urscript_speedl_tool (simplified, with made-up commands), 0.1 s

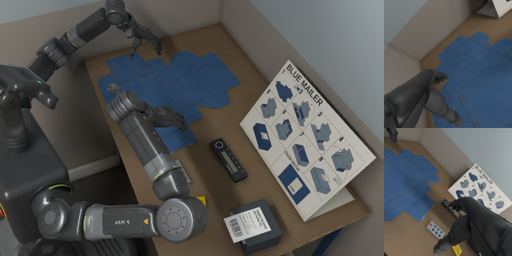R -88 885 689, 0 100 0, 80 0 60, 96, tips 15 -12 123, 21 106 124, 4 106 125, -13 107 122, -28 104 102. L -180 957 1128, -11 99 -5, -91 -12 -40, 96, tips 15 12 123, 21 -106 124, 4 -106 125, -13 -107 122, -28 -104 102. Base. Camera 1941, 0 78 62, 100 0 0

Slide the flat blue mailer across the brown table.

right: speedl(in_tool([0.000, 0.000, 0.000, 0.00, 0.00, 0.00]), a=5)
right: rq_move(0)
right: set_thumb([0.000, 0.000, 0.000])
right: set_index([0.000, 0.000, 0.000])
right: set_middle([0.000, 0.000, 0.000])
right: set_ring([0.000, 0.000, 0.000])
right: set_little([0.000, 0.000, 0.000])
left: speedl(in_tool([0.000, 0.000, 0.000, 0.00, 0.00, 0.00]), a=5)
left: rq_move(0)
left: set_thumb([0.000, 0.000, 0.000])
left: set_index([0.000, 0.000, 0.000])
left: set_middle([0.000, 0.000, 0.000])
left: set_ring([0.000, 0.000, 0.000])
left: set_little([0.000, 0.000, 0.000])
set_base([-0.017, 0.041, 0.05])
